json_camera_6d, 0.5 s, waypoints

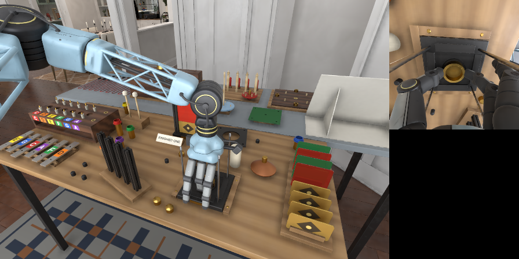R 39 161 683, 2 87 49, -38 46 -80, 44, tips 0 -35 175, 30 94 176, 0 32 178, -30 94 176. Base. Camera 541, -4 -85 -53
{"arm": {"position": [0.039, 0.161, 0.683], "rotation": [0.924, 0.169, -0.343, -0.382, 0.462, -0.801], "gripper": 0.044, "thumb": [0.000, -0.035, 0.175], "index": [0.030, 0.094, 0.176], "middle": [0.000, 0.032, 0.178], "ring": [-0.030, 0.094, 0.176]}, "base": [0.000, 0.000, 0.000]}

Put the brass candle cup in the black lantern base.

{"arm": {"position": [0.038, 0.125, 0.661], "rotation": [0.924, 0.169, -0.343, -0.382, 0.461, -0.801], "gripper": 0.049, "thumb": [0.000, -0.038, 0.175], "index": [0.030, 0.096, 0.175], "middle": [0.000, 0.035, 0.178], "ring": [-0.030, 0.096, 0.175]}, "base": [0.000, 0.000, 0.000]}
